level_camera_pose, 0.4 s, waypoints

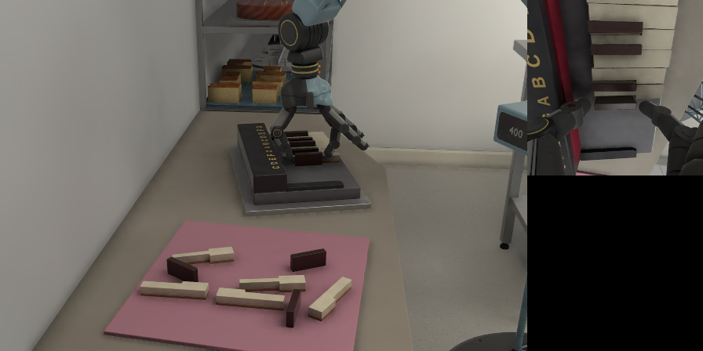R 100 531 1421, 6 100 2, 99 -6 9, 73, tips 0 -49 176, 30 126 155, 0 47 179, -30 123 159. Base. Camera 610, 0 39 92, 100 0 0
R525633605506600502599494509073t500500500i500500500m500500500r500500500 B500500500

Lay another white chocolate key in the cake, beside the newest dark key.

R525633605506600502599494509074i500501499m500502499r500502498
